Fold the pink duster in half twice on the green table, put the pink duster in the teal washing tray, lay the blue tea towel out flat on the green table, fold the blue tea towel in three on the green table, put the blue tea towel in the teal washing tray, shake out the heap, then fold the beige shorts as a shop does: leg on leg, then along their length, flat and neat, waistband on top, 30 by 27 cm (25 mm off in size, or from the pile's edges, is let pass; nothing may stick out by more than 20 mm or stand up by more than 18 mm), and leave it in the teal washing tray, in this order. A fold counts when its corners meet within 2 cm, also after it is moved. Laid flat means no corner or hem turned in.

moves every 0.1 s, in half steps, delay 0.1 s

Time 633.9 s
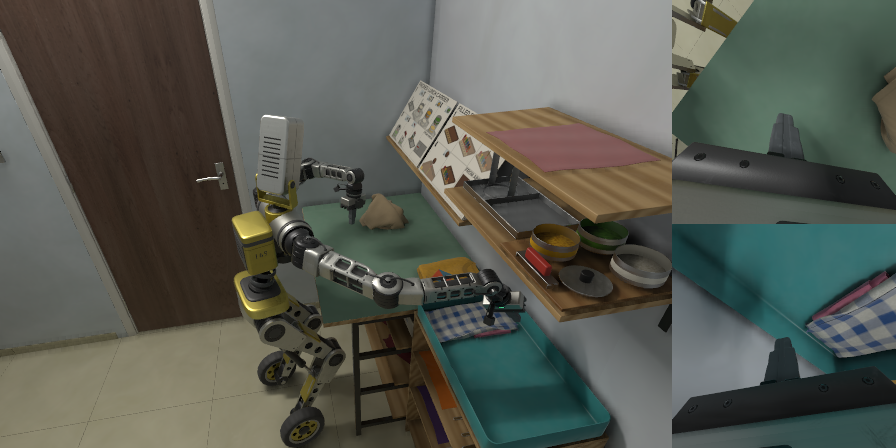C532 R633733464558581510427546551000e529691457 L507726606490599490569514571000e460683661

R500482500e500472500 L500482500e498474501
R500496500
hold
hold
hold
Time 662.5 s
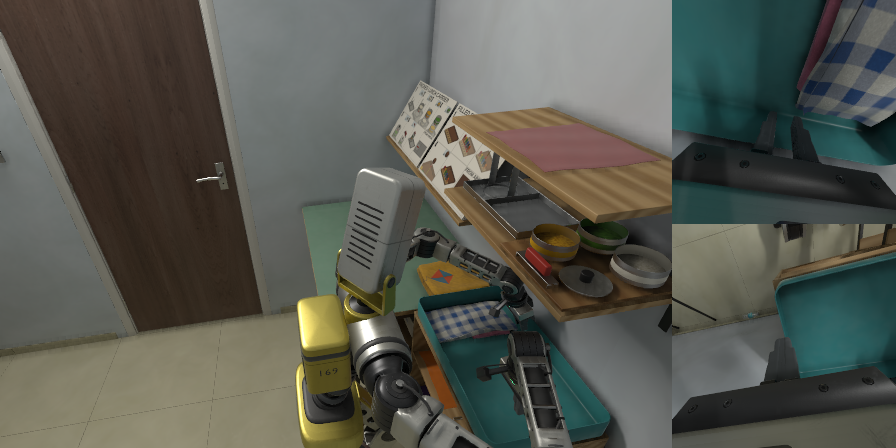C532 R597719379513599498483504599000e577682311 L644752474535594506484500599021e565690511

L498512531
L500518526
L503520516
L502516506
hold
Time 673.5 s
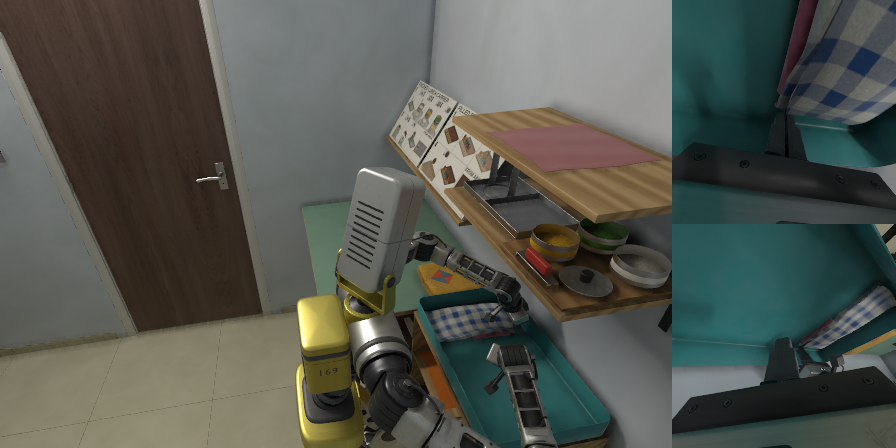C532 R611735423529580552419491558000e582700323 L643757478538591513484493598001e564694512

R521532578512476488500e516524547 L500500500477500497500
R520530576513478490500 L500500500478500499500
R520528576509482492500 L500500500480500498500
R521528578508486492500 L500500500480500498500
R519528579508488492500 L500500500480500498500
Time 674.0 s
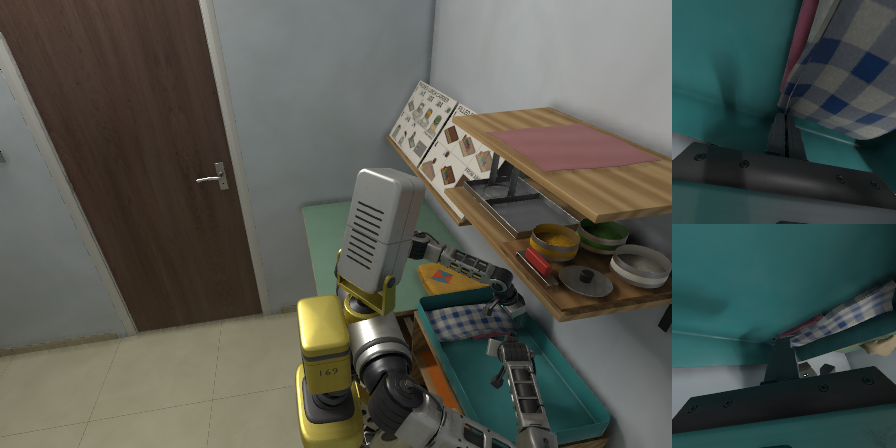C532 R616744444524571566408496538000e587707337 L643757478540591494484514598001e559696517

R520528576506490493500 L500500500481500497500
R519524568505490496500 L500500500484500498500
R516520561505490496500 L500500500484500498500
R512516547505494496500 L500500500487500499500
R508510534504496498500 L500500500491500500500
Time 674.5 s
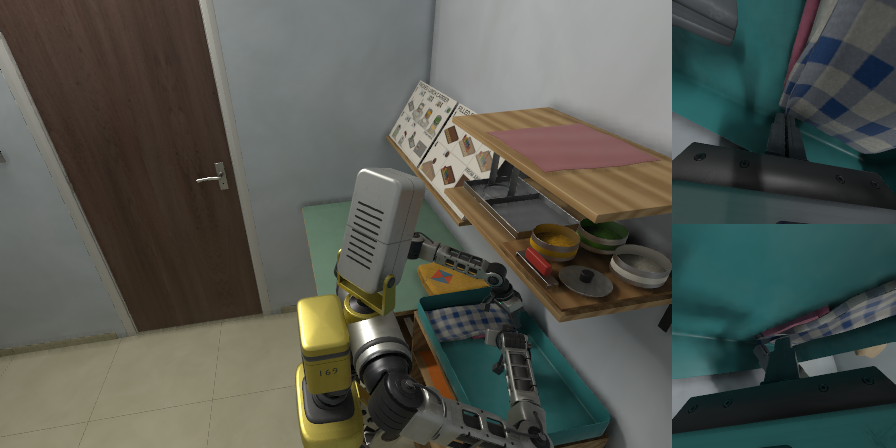C532 R621751464520566573404499527000e589711355 L643757478542588478484530594001e555699521

R505506515502498499500
hold
R500500500
hold
hold
R502502504
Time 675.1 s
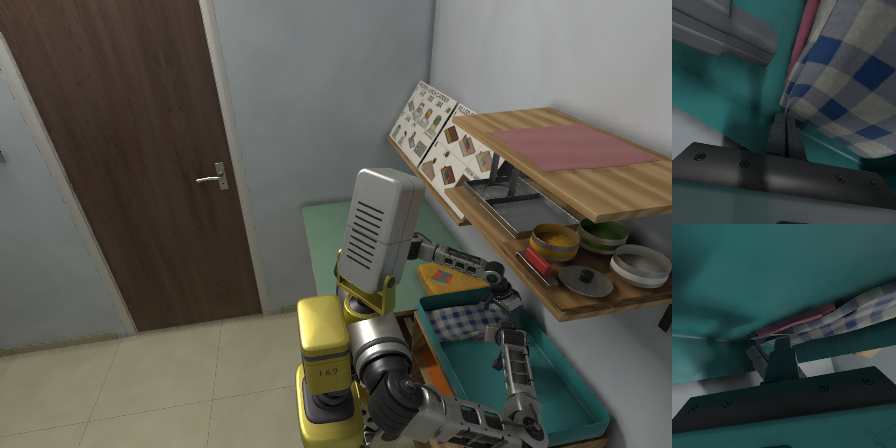C532 R623753468520564574403500525000e589712359 L643757478542587475484534593001e555700521

R503506507
R503510512
R504512514
R504516514
R503518512
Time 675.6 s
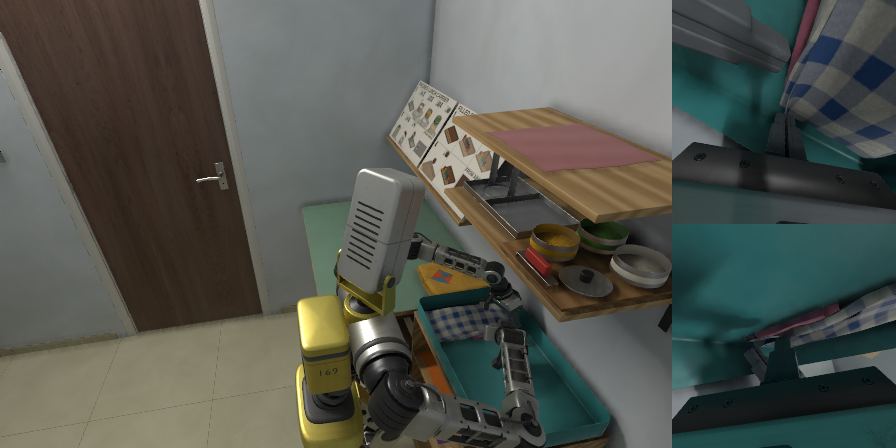C532 R623754471520564574403500525000e588713362 L643757478542587475484534593001e555700521

R501518508
R502518506
R502514504
R501512502e500498504
hold
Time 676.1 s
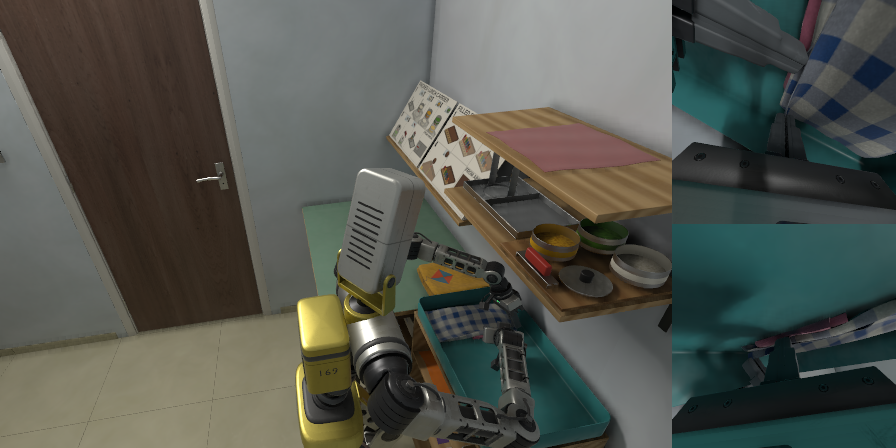C532 R624759473520564574403500526000e587714365 L643757478542587475484534593001e555700521

R500502500
hold
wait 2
L499500498
L500500496
L499502494
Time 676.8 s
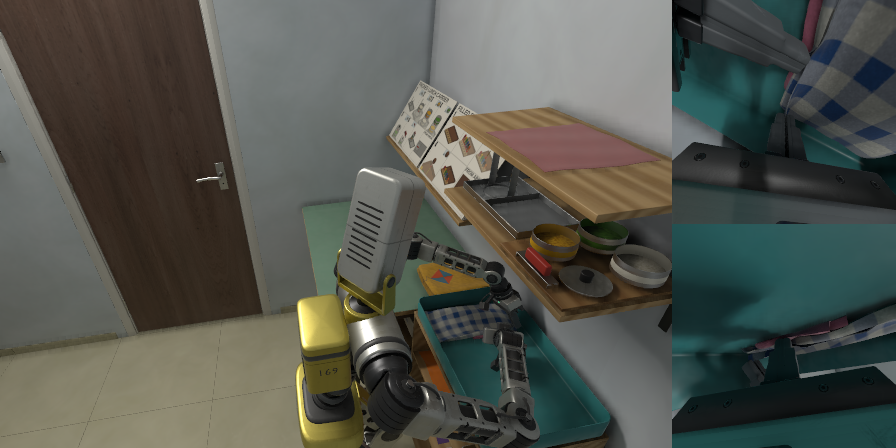C532 R624760473520564574403500526000e587714366 L643757477542587475484534593001e555699521

L500502491
L500502491
L500500491
L499502492
L499502492
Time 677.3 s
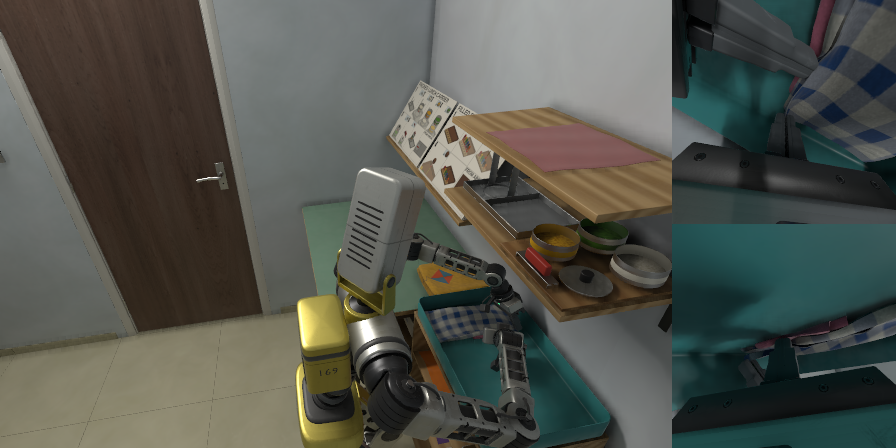C532 R624760473520564574403500526000e587714366 L643757475542587475485534593001e555700520

L499502494
L500500496
hold
hold
hold
R497486488
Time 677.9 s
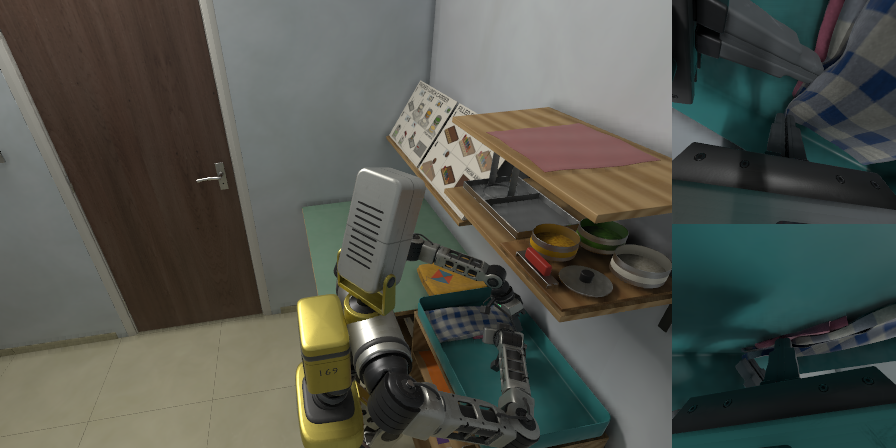C532 R624760473520564574403500526000e587714366 L643758474542587475484534593001e556700520

R495470474
R494456461
R489450450498502501500
R483452435494506502500
R481458426491510504500
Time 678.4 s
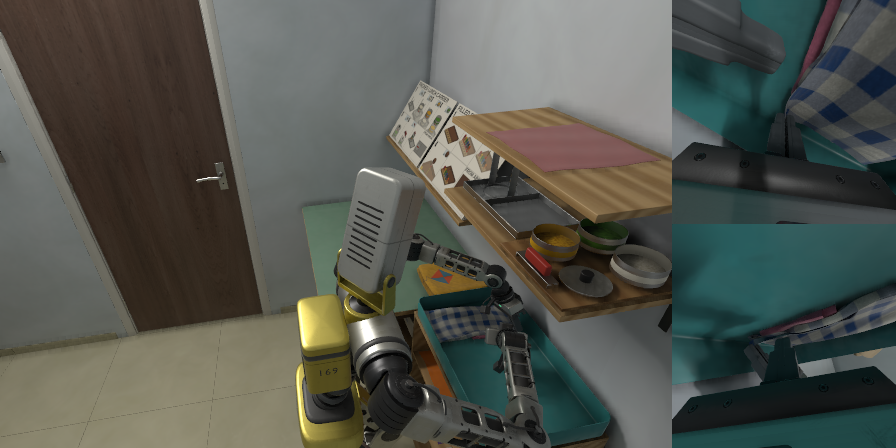C532 R622751465520565573404500526000e589711356 L643758474542587475485534593001e556700520

R478464420491512504500
R476468419491510504500e494474431
R473472418491510504500e489472430
R473474418491510504500
R473474418491510504500
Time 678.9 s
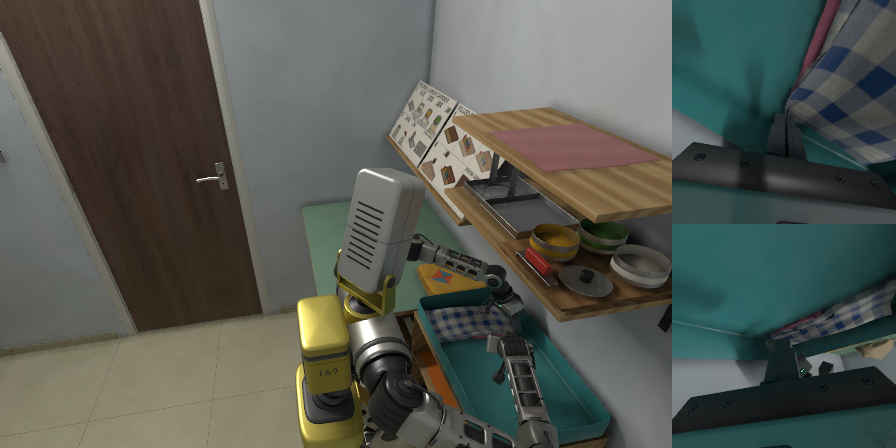C532 R616741443525571565407500536000e587705336 L643758474542587475484534593001e556700520

R470476417489510505500
R470474417487512506500
R470474417486514508500
R469474418487516510500
R468476416485518511500
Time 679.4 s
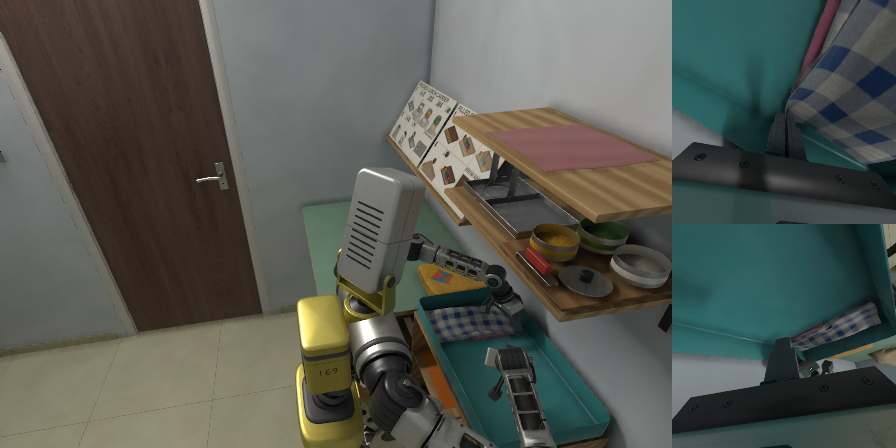C532 R608734420528579555411500546000e581698319 L643758474542587475484534593001e556700520

R466476417485518511500
R466478417485518511500
R469480424484516509500
R472484436486514508500e469470463
R479488450490510507500
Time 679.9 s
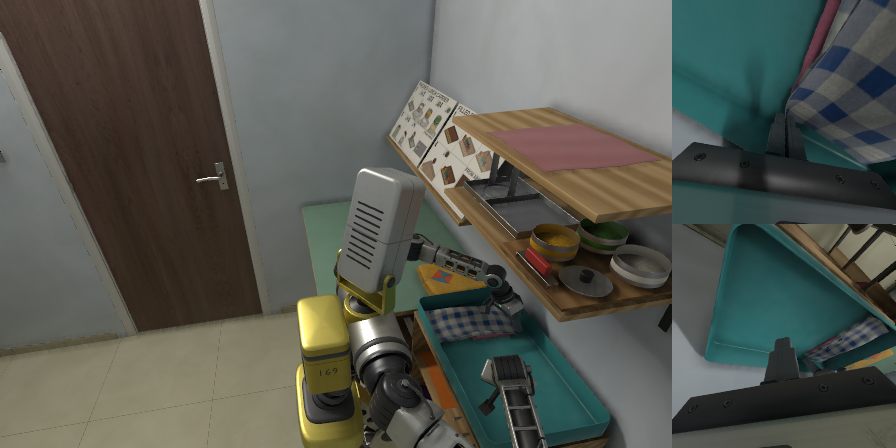C532 R599728398529588539420500561000e571690306 L643758474542587475485534593001e556700520

R484492463493508505500
R491496480497504503500
R498498494
hold
hold
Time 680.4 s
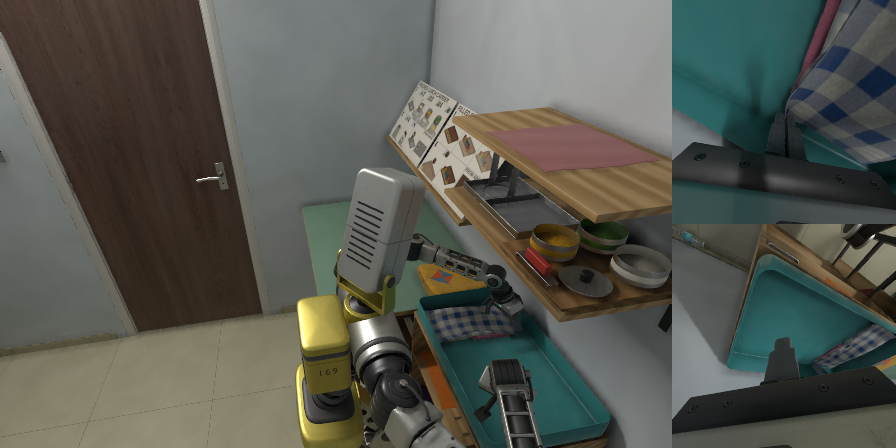C532 R595726389528590532424500565000e566686301 L643758474542587475484534593001e556700520

L499500498507502501500
L501500497516500502500e515486489
L501500497523500503500
L500500500528500503500
L501500502530500504500
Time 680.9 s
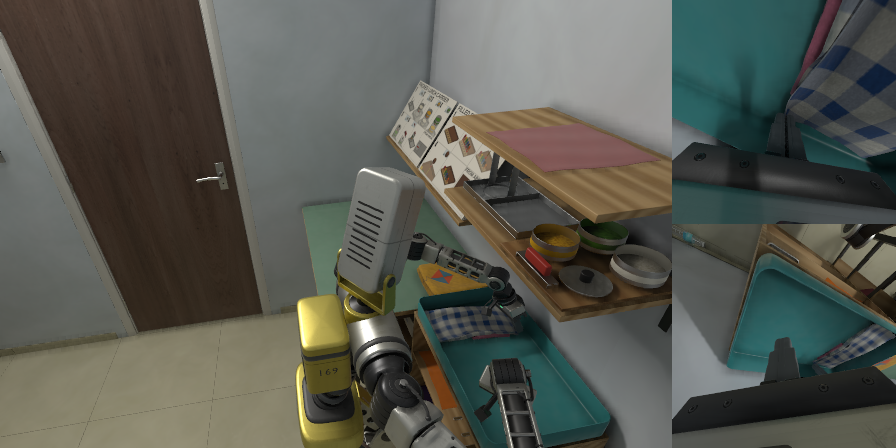C532 R595726389528590532424500565000e566686302 L643758473541590484485524596001e558698518

L501498502533500505500
L501498502535500506500
L501496502537500504500
L500494500537500504500
L499494503535500505500e528480459
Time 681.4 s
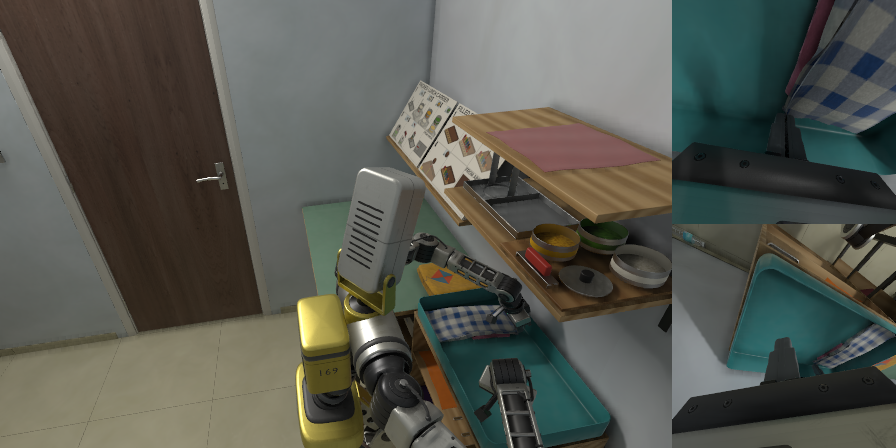C532 R595726389528591532424500565000e566686302 L643757474537592513484492598001e566694509

L499494503535500505500
L500492504537502504500
L499490503536502502500
L501490502536502502500
L499490503536502502500
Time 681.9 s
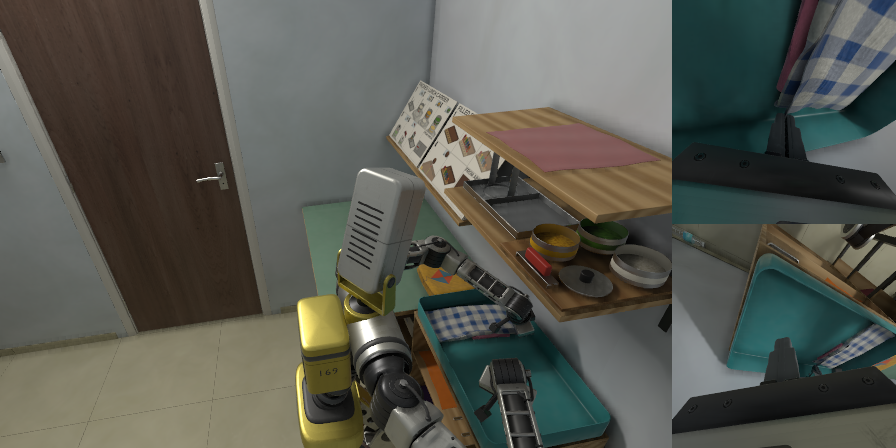C532 R595726389528591532424500565000e566686302 L643755475535583543486459590001e572691498

L499490503536502502500
L499488503536504502500
L498486501536504502500
L499486503536502502500
L497488503536502502500
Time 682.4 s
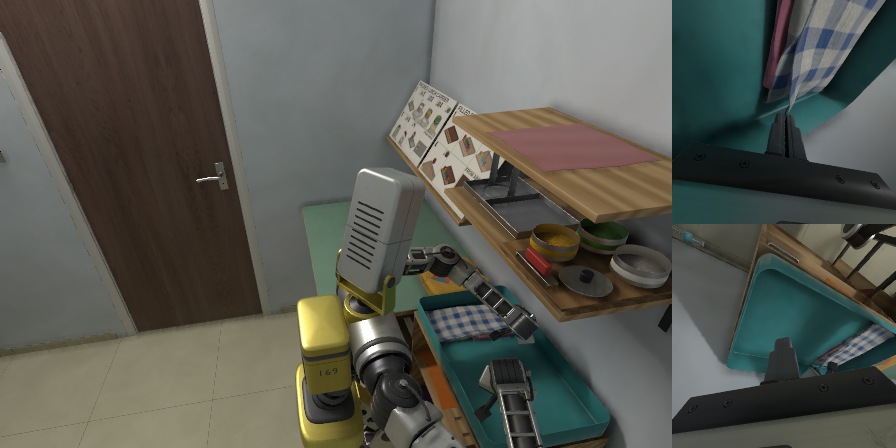C532 R595726389528591532424500565000e566686302 L643752475535565568489431572001e576691486

L497488503534504503500
L498486505534506503500
L497484508535506505500e504500468
L497482508535506505500
L497482508535506505500
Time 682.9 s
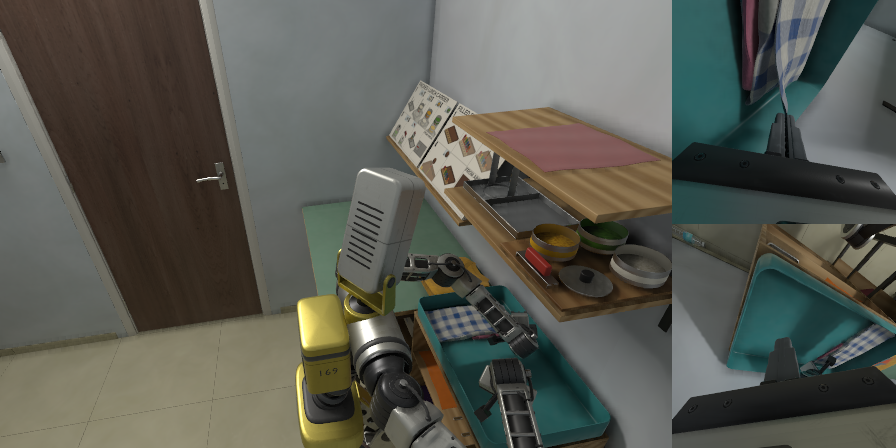C532 R595726389528590532424500565000e566686302 L642748477536540584494411546001e577693476

L495484509535506505500
L497484508534504503500
L499484507536504502500
L498486505537506504500
L497488503532506504500
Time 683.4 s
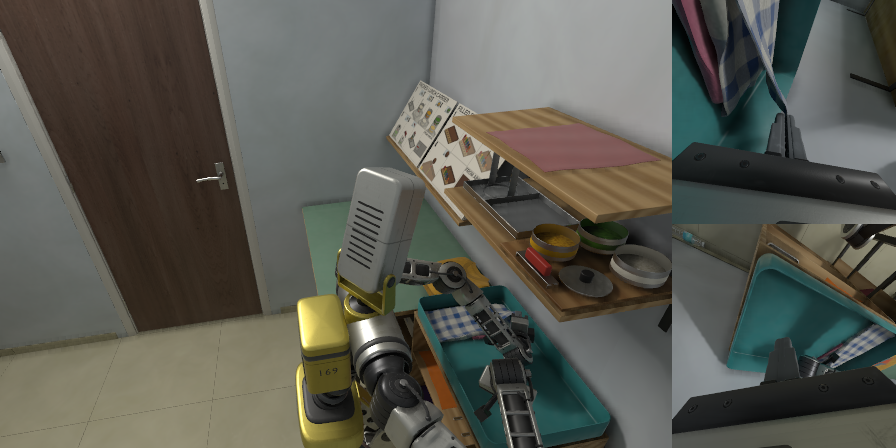C532 R595726389528591532424500565000e566686302 L641743479540512591498401514001e576696470

L500496500
L501504497500500500500e495508504
L502514495482498499500e500508509
L502524490470496496500e500502509
L503526488465494494500e501498506
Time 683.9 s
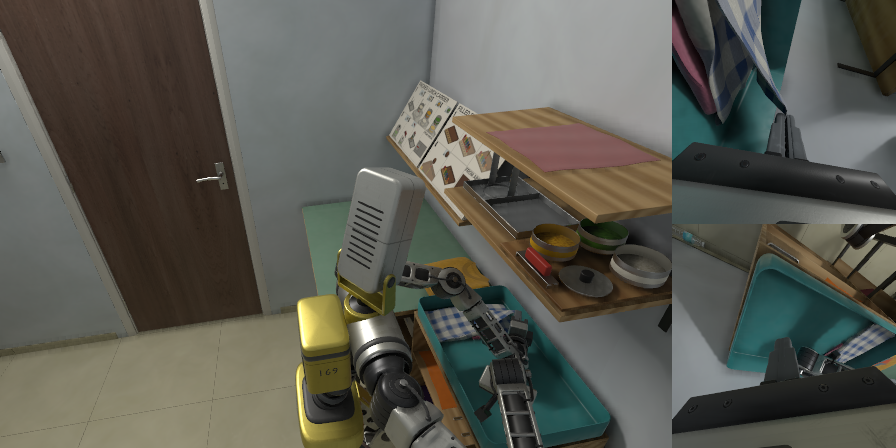C532 R595726389528590532424500565000e566686302 L641743479542505591500400506001e576699470

L503528488465494495500e500496509
L503526492465494495500
L503524492465496495500
L503524492466496497500
L501524493466494497500
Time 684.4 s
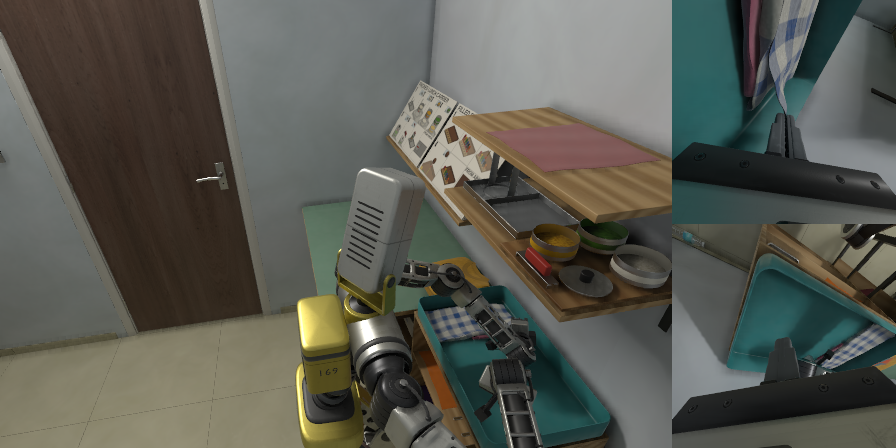C532 R595726389528590532424500565000e566686302 L642750476538533587494408538001e576698473

L500524496469494498500
L501524497471494499500
L501520497478496501500
L500514500485496500500
L500508500491498500500
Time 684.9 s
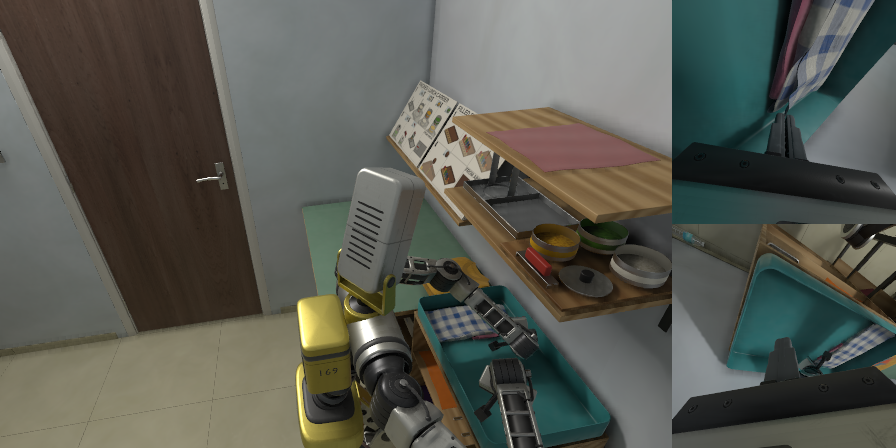C532 R595726389528590532424500565000e566686302 L642756475534555577490421561001e576698478

L500504500
hold
hold
L503502501
hold
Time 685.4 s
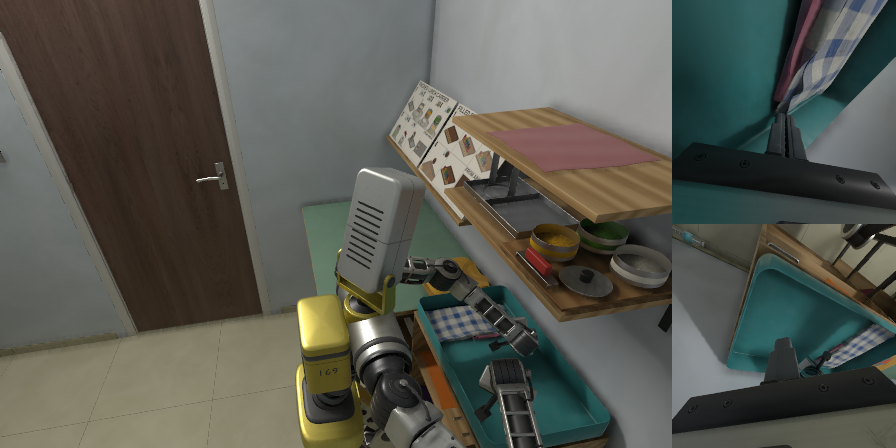C532 R595726389528590532424500565000e566686302 L642758475534558575490424564001e575698479

L504504500
L504504500
hold
hold
L501498502500500500507
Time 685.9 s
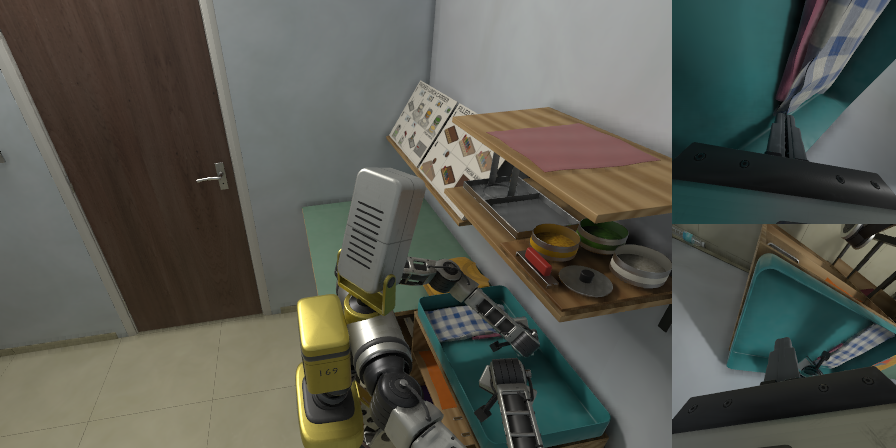C532 R595726389528590532424500565000e566686302 L643758475534557575490423563001e575699478

L500494504500500500512
L499492507
L498494505
hold
hold
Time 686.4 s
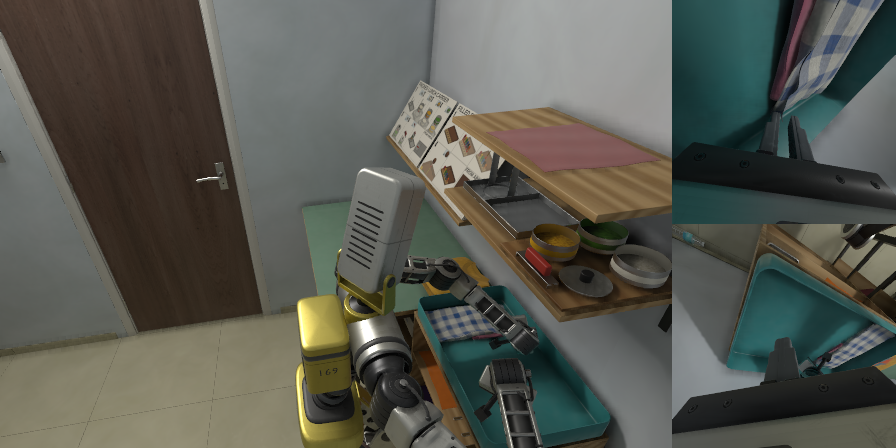C532 R595726389528590532424500565000e566686302 L643757476534557575490423564013e575698480

hold
L498500496
L495500489
L492500482
L491498480
L491498480495498498500e501492497
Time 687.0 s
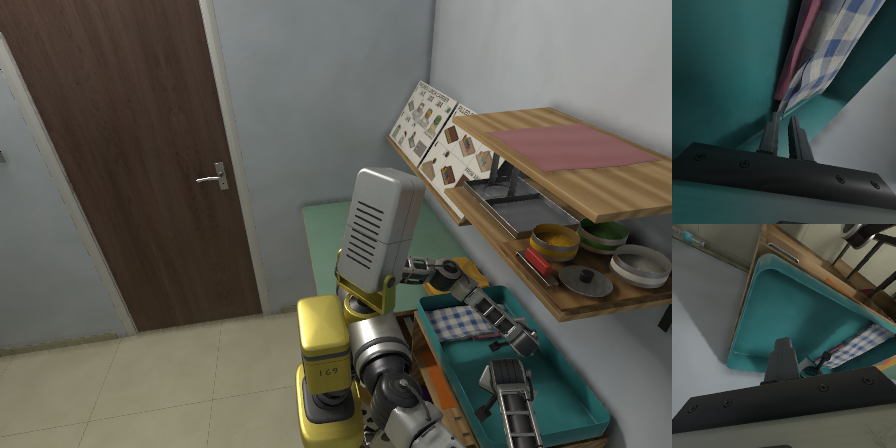C532 R595726389528590532424500565000e566686302 L642757473534557575490423563013e575698479

L493500479488494497500
L494498481482490493500
L494498481479488492500
L495496485477488492500
L497496484476488491500
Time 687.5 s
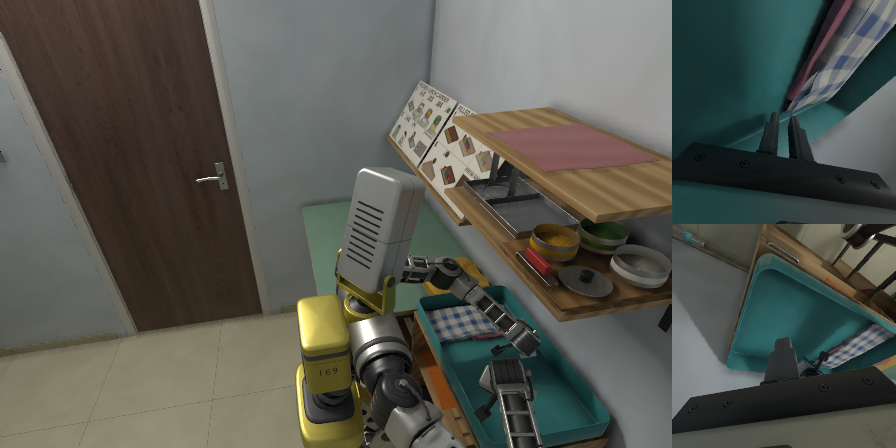C532 R595726389528590532424500565000e566686302 L640756468531566568481434573013e576697479

L497494484476488491500
L496492486477488492500
L499490487477488492500
L499490487476488491500
L499488487476488491500
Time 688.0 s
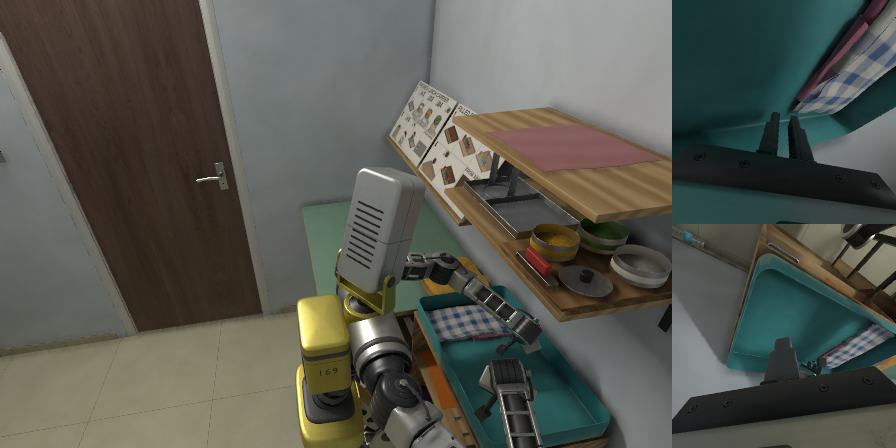C532 R595726389528590532424500565000e566686302 L639754464530578555467454582013e575696484

L498486490477488492500
L499486492480490494500e495490524
L500488496482490493500
L501490497487492495500
L499494498490494498500
